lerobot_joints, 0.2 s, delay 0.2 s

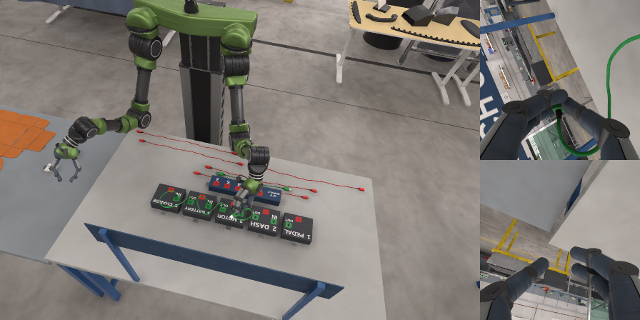R joints 13 19 108 -18 -62 -121, 710 -358 163, 68 11 -72, -43 86 -28, 27, tips 0 -23 146, 12 21 147, -12 21 146. L joints 25 28 106 8 -103 -54, 699 395 216, 87 -29 -41, -23 49 -84, 0, tips 0 10 145, 12 1 143, -12 -13 147. Torso joints 587. Base. Camera 1242 441 1203, -63 -7 -78, -22 97 8
{"right_j1.pos": 12.8, "right_j2.pos": 19.5, "right_j3.pos": 108.0, "right_j4.pos": -18.5, "right_j5.pos": -61.6, "right_j6.pos": -121.2, "right_grip.pos": 21, "right_thumb_x.pos": 0.0, "right_thumb_y.pos": -22.7, "right_thumb_z.pos": 145.6, "right_index_x.pos": 11.5, "right_index_y.pos": 21.0, "right_index_z.pos": 146.7, "right_middle_x.pos": -11.5, "right_middle_y.pos": 21.4, "right_middle_z.pos": 146.2, "left_j1.pos": 25.0, "left_j2.pos": 28.4, "left_j3.pos": 105.7, "left_j4.pos": 8.0, "left_j5.pos": -102.9, "left_j6.pos": -54.3, "left_grip.pos": 0, "left_thumb_x.pos": 0.0, "left_thumb_y.pos": 9.6, "left_thumb_z.pos": 144.6, "left_index_x.pos": 11.5, "left_index_y.pos": 0.5, "left_index_z.pos": 143.0, "left_middle_x.pos": -11.5, "left_middle_y.pos": -13.2, "left_middle_z.pos": 147.2, "t1.pos": 586.9, "forward.pos": 0.0, "left.pos": 0.0, "turn_left.pos": 0.0}

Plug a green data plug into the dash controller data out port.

{"right_j1.pos": 12.8, "right_j2.pos": 19.5, "right_j3.pos": 108.0, "right_j4.pos": -18.5, "right_j5.pos": -61.6, "right_j6.pos": -121.2, "right_grip.pos": 21, "right_thumb_x.pos": 0.0, "right_thumb_y.pos": -23.1, "right_thumb_z.pos": 145.4, "right_index_x.pos": 11.5, "right_index_y.pos": 20.7, "right_index_z.pos": 147.1, "right_middle_x.pos": -11.5, "right_middle_y.pos": 21.4, "right_middle_z.pos": 146.3, "left_j1.pos": 28.0, "left_j2.pos": 27.7, "left_j3.pos": 108.3, "left_j4.pos": 5.0, "left_j5.pos": -99.9, "left_j6.pos": -77.6, "left_grip.pos": 0, "left_thumb_x.pos": 0.0, "left_thumb_y.pos": 2.7, "left_thumb_z.pos": 141.7, "left_index_x.pos": 11.5, "left_index_y.pos": -0.2, "left_index_z.pos": 142.7, "left_middle_x.pos": -11.5, "left_middle_y.pos": 2.0, "left_middle_z.pos": 140.0, "t1.pos": 586.9, "forward.pos": 0.0, "left.pos": 0.1, "turn_left.pos": 0.0}
